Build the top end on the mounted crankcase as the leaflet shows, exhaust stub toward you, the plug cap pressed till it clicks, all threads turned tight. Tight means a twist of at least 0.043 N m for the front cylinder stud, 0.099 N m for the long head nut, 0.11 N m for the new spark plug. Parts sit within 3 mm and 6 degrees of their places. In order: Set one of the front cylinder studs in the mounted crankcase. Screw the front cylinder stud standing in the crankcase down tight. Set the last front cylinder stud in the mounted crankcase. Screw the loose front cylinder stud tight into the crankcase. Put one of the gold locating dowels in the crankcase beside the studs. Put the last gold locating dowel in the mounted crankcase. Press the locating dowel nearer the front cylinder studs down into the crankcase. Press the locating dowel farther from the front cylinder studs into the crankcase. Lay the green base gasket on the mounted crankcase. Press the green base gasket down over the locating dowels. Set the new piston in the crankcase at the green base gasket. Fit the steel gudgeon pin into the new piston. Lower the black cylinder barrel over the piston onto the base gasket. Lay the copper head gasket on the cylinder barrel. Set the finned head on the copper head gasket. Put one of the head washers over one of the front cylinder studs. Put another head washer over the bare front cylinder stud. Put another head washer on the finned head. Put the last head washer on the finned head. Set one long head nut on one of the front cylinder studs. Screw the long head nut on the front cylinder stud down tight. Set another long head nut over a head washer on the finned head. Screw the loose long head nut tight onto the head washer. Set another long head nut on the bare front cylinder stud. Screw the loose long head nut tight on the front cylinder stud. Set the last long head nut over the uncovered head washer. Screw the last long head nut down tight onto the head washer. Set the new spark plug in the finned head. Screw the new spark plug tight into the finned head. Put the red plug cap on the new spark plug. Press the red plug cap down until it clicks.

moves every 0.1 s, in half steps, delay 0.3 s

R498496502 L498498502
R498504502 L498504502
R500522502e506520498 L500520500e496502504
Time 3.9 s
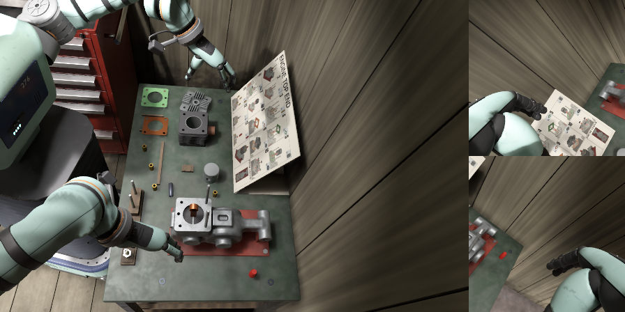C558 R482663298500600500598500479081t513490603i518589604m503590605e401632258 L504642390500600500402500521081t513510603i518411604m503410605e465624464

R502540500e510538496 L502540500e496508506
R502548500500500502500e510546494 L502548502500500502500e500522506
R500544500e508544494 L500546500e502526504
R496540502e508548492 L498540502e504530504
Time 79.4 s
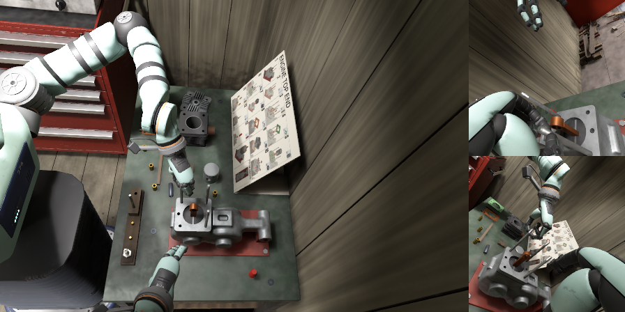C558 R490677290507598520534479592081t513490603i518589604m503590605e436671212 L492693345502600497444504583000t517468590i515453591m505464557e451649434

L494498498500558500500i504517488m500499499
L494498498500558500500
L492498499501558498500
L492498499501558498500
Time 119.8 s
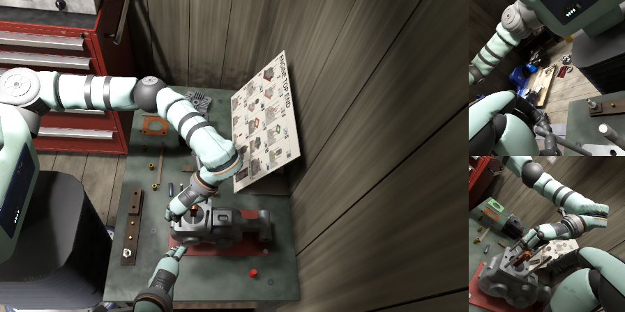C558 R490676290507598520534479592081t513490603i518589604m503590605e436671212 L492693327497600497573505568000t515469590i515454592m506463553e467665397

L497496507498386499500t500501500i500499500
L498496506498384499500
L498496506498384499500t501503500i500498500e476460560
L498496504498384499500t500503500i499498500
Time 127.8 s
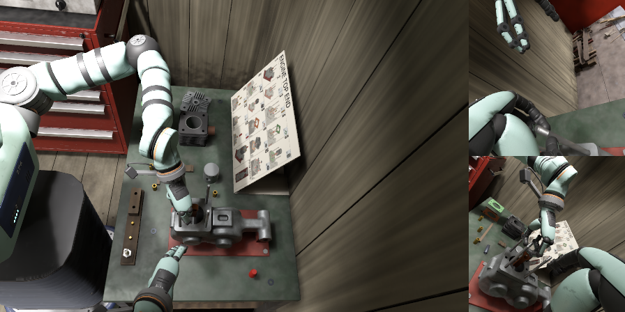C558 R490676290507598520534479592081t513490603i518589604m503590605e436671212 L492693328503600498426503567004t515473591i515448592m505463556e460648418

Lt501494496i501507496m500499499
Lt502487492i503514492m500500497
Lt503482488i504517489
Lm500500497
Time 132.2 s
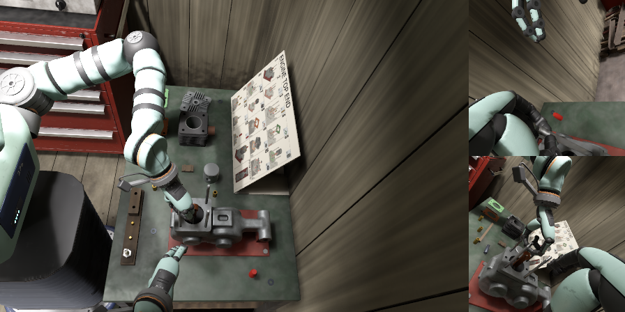C558 R490676290507598520534479592081t513490603i518589604m503590605e437671212 L493693328504600498420504560000t515468590i516453591m505464559e460647417

L497496501500556500500i504517487
L496496500498556499500
L496496500500558500500m500500498
L496496500500558500500
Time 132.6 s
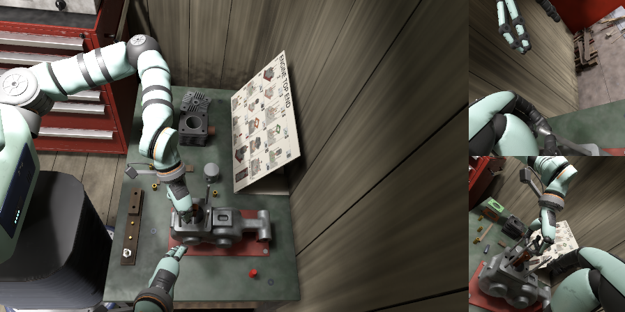C558 R490677290507598520534479592081t513490603i518589604m503590605e437671212 L493693328502600497448504586000t515468591i515453592m505464556e460654421

L496496500501558498500
L496496500501558498500m500499498
L496496500500558500500
L496496500498556499500
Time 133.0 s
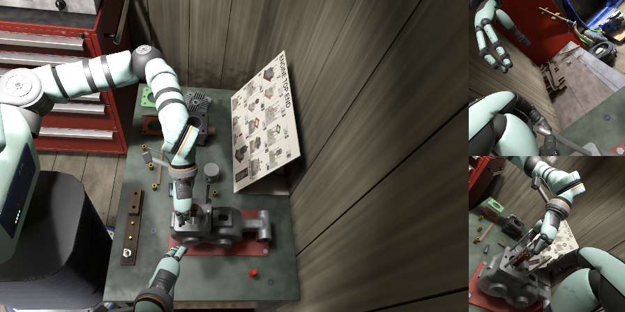C558 R490677290507598520534479592081t513490603i518589604m503590605e437671211 L493693328500600496490504599000t514468591i515453592m505464554e462661418

L493496501498556499500
L493496501501558498500
L493496501501558498500
L493496501501556498500
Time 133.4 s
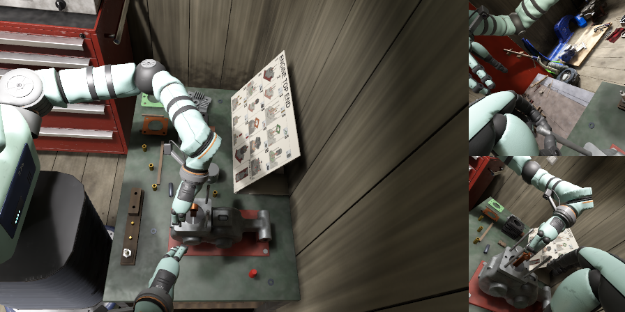C558 R490677289507598520534479592081t513490603i518589604m503590605e437671211 L493693327498600495533505594000t514468591i515453592m505463553e465666410

L495496502501552498500
L494496504503532499500
hold
L494496504501502498500
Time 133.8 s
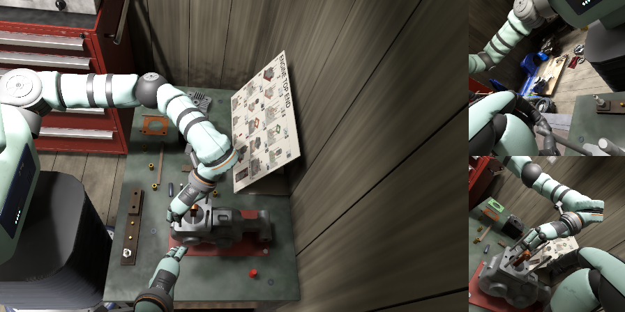C558 R490677289507598520534479592081t513490603i518589604m503590605e437671211 L492693327497600496569505572000t514468591i515453592m505463553e467666399

hold
hold
L496496505503450499500t503486491i503514491
L496496505503400499500t501495497i501505497
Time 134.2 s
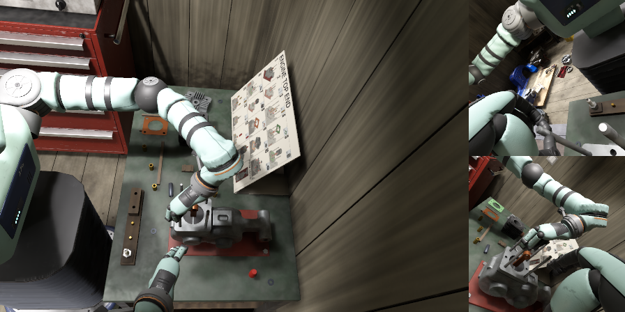C558 R490677289507598520534479592081t513490603i518589604m503590605e437671212 L492693327497600496573505568000t514468591i515453592m505463553e467665397

L498496506501384498500t500501500i500499500
L498496506500384500500i500498500
L498496506498384499500t501502500i500498500e476462561
L498496504499384497500t501503500i500498500
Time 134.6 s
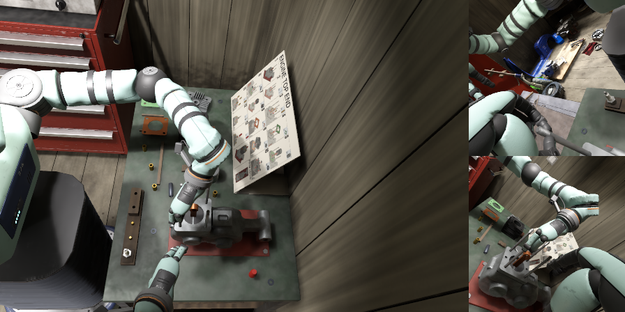C558 R490676290507598520534479592081t513490603i518589604m503590605e437671211 L493693327499600497523503597000t513468591i515453592m505463553e465665412

L497498503498384499500t500506500i499495500m500500501
L497498503496394498500t501497500i500500499m500501510
L499494502497434497500t501495500
L497494501498476499500t501495500i500501500
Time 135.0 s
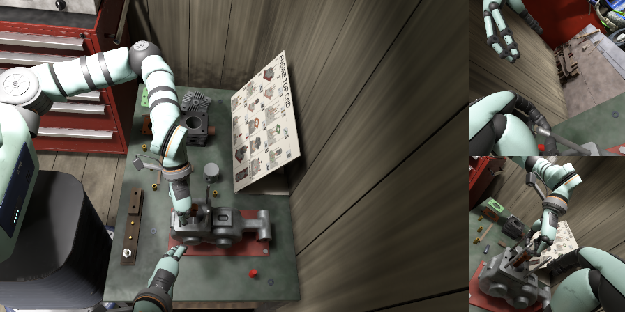C558 R490676290507598520534479592081t513490603i518589604m503590605e436671212 L492693328502600498440503580003t514472591i515449592m505463553e460653420

Lt501500499
Lt501494496i501506497m500500499
Lt502487491i503513492m500500497
Lt503482488i504517488
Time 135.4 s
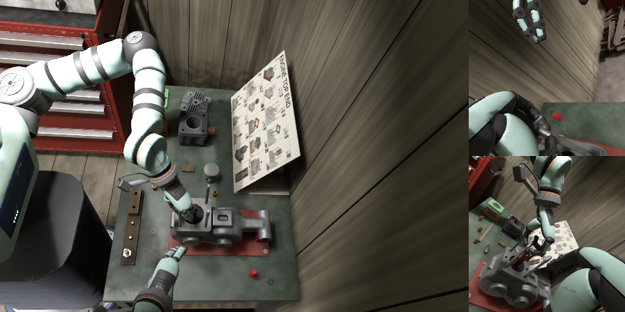C558 R490677290507598520534479592081t513490603i518589604m503590605e437671212 L492693328503600497419504559000t514469591i515449592m506464562e460647417

Li503515490m500500497
L498496499500504500500m500500497
L498496499500524500500t503483489
L498496499500546500500i503515490m500500497
L498498499500556500500
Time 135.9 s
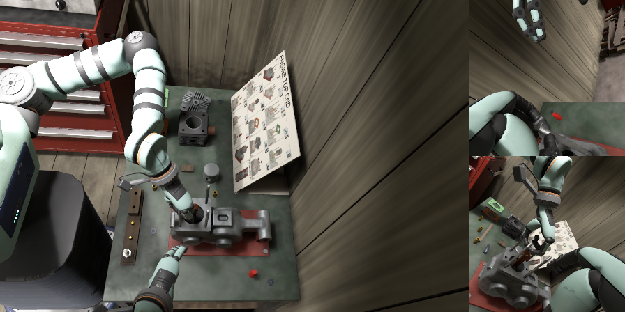C558 R490676290507598520534479592081t513490603i518589604m503590605e437671212 L493693328503600497420504559000t515468590i516452591m506464559e460647417

L496498498500556500500
L496498498500556500500m500500498
L496498498500558500500
L496498498501558498500
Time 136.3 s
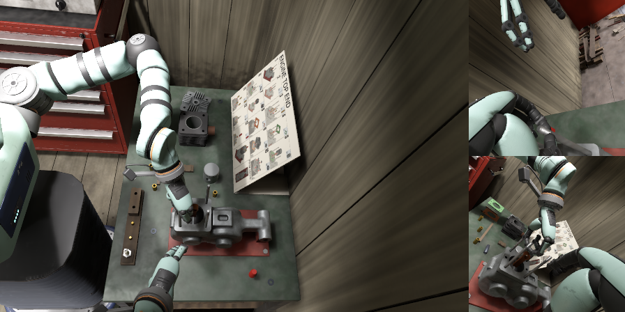C558 R490676290507598520534479592081t513490603i518589604m503590605e436671212 L493693328502600497444504583000t515467590i516452591m506464556e460654421

L496496500501558498500t503483488m500499498
L494496499500558500500
L494498499500556500500
L494498499500556500500
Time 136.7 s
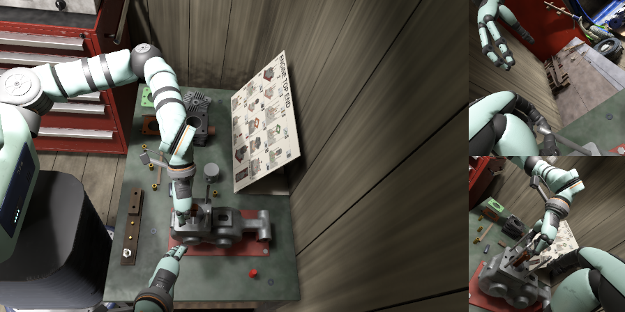C558 R490677290507598520534479592081t513490603i518589604m503590605e436671211 L493693328501600496484504599000t515467590i515452591m506464554e462662418

L494496499500558500500
L494496499501558498500
L493496501501558498500
L493496501501558498500
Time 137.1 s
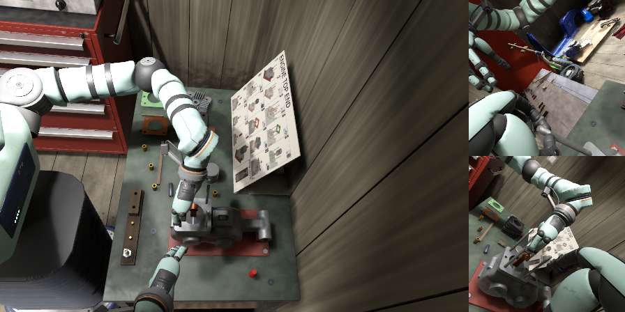C558 R490677290507598520534479592081t513490603i518589604m503590605e436670211 L493693327498600496527504596000t514467590i515452591m506463553e465666410

L493496501501552498500
L492496503501532498500
hold
L494496504503502499500
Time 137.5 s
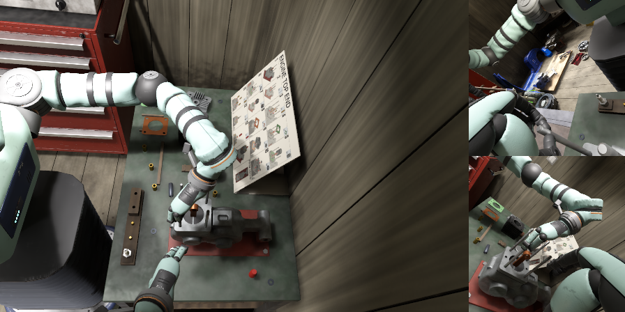C558 R490677289507598520534479592081t513490603i518589604m503590605e436670211 L493693327497600496565505576000t514467590i515452591m506463553e467665399

hold
hold
L494498504503450499500t503486491i503512492
L494498504503402499500t501495498i501505498
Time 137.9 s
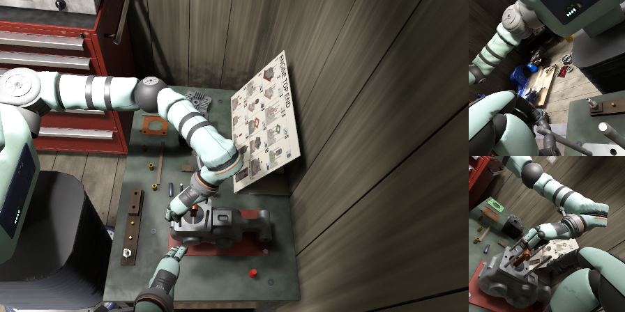C558 R490677289507598520534479592081t513490603i518589604m503590605e436670211 L493693327497600497572505569000t514467590i515452591m506463553e467665397

L495498507501386498500t500501500i500499500
L496498505498384499500i500498500
L497498503498384499500t501502500i500498500
L497498503498384499500t501502500i500497500
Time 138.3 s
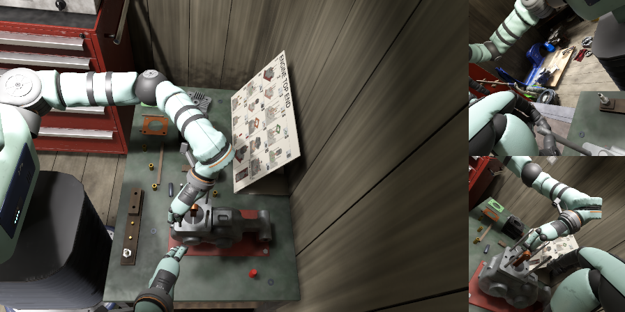C558 R490677290507598520534479592081t513490603i518589604m503590605e436671211 L493693327498600497534503594000t514468590i515452591m506463553e465665412

L497496503498386499500t500506500i499495500m500500502
L498496504498394499500t501497500i500502500m500501510
L499496502498434499500t500495500i500504500
L497494501499476497500t500496500
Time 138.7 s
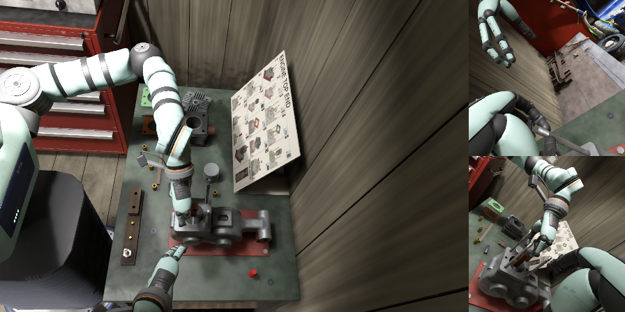C558 R490676290507598520534479592081t513490603i518589604m503590605e436671212 L492693328502600497449503586001t514470590i515449591m506463553e460652420

Lt500501500i500505501
Lt501500499i500501500
L499498502t501492495i501506496m500500499
Lt502485491i503512491m500500497
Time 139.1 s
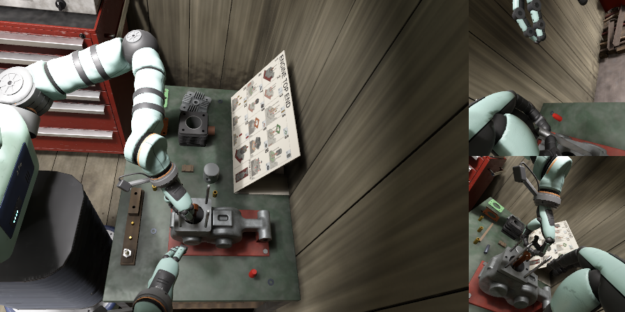C558 R490677289507598520534479592081t513490603i518589604m503590605e437671212 L492693328504600497419505559000t514469591i515451592m506464562e460646417

Lt503481488i504516488
L497496501500504500500m500500497
L497496501499524502500t503481488m500500497
L497496501499546502500
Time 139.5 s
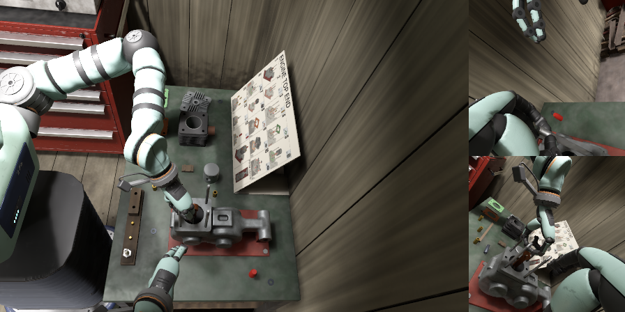C558 R490676290507598520534479592081t513490603i518589604m503590605e436671212 L493693328504600498419505559000t515468590i516453591m506464561e460646417

L497496501500556500500m500500497
L497496501501558498500i504517488
L498496499501556498500
L496496498500556500500m500500498
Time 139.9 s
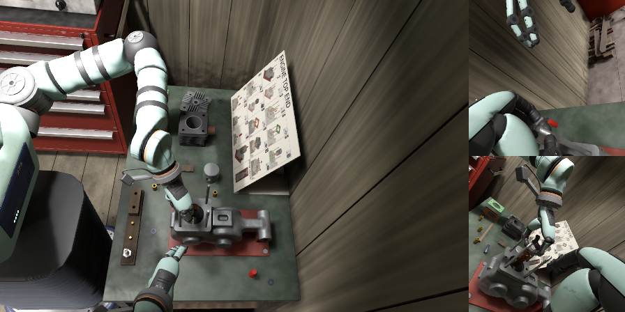C558 R490677290507598520534479592081t513490603i518589604m503590605e436671212 L493693328502600497435504576000t514468590i515453591m506464557e460651420

L496498500500558500500
L496498500500558500500
L496496500500558500500m500499498
L494498499501558498500
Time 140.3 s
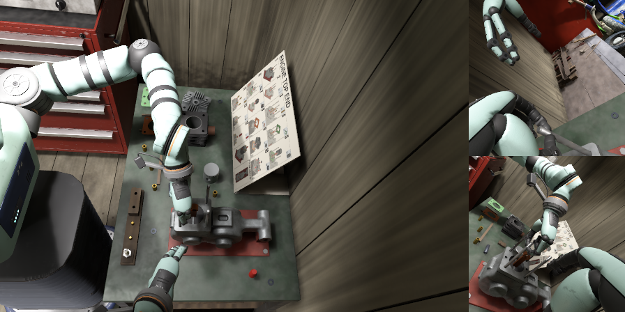C558 R490676290507598520534479592081t513490603i518589604m503590605e436671212 L493693328501600496473504596000t515468590i515453591m506464555e461659419

L494498499501558498500
L493498501500558500500
L493498501500558500500
L493498501501558498500
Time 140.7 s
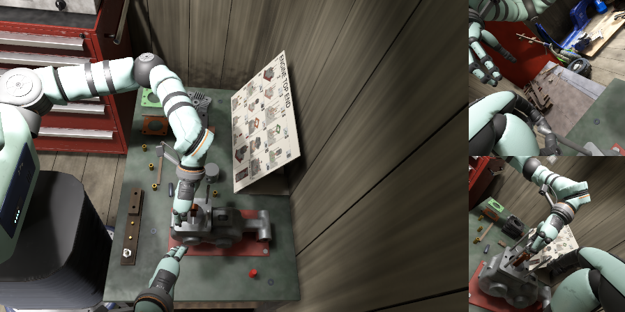C558 R490677290507598520534479592081t513490603i518589604m503590605e436670211 L493693327499600496517504599000t516467590i515453592m506463553e464664413

L491498500501556498500
L492496503501554498500
L492496503501534498500
hold
